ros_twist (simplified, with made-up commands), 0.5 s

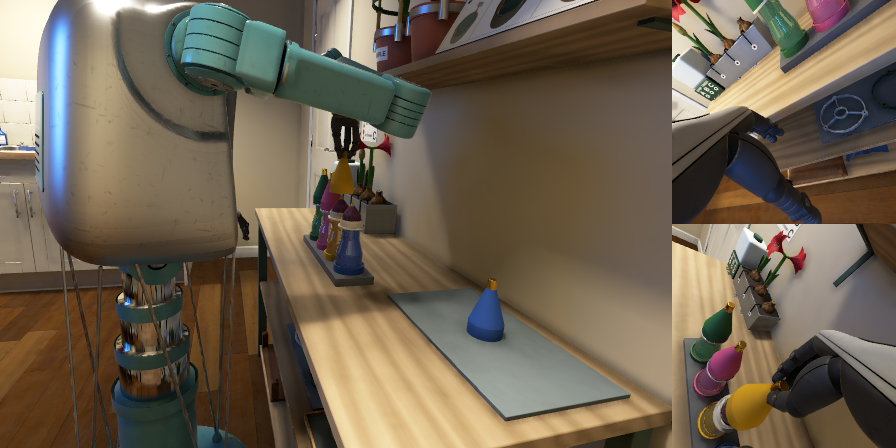R 484 -28 311, 0 0 -100, 97 25 0, 10, tips 15 33 124, 21 59 126, 4 59 125. L 311 302 17, 0 0 -100, -100 0 0, 96, tips 15 12 123, 21 -106 124, 4 -106 125. Base. Camera -186 -795 368, 63 74 -24, 77 -64 5

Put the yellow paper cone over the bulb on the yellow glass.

right_twist: {linear: {x: -0.002, y: -0.001, z: -0.092}, angular: {x: 0.06, y: -0.08, z: 0.00}}
right_gripper: {position: 0.000}
right_thumb: {thumb_x: 0.000, thumb_y: 0.000, thumb_z: 0.000}
right_index: {index_x: 0.000, index_y: 0.000, index_z: 0.000}
right_middle: {middle_x: 0.000, middle_y: 0.000, middle_z: 0.000}
left_twist: {linear: {x: 0.000, y: 0.000, z: 0.000}, angular: {x: 0.00, y: 0.00, z: 0.00}}
left_gripper: {position: 0.096}
left_thumb: {thumb_x: 0.000, thumb_y: 0.000, thumb_z: 0.000}
left_index: {index_x: 0.000, index_y: 0.000, index_z: 0.000}
left_middle: {middle_x: 0.000, middle_y: 0.000, middle_z: 0.000}
cmd_vel: {linear: {x: 0.000, y: 0.000}, angular: {z: 0.000}}
